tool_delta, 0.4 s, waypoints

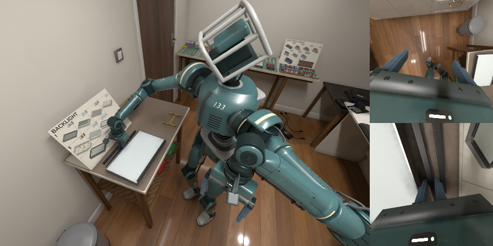R -354 869 669, 0 100 0, -95 0 32, 17. L 132 498 191, -14 97 -19, -79 0 61, 110. Base. Camera 884, 4 69 72, 100 -5 0

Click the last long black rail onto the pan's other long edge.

R500500502500499501483 L500500501500499500500 B500500500
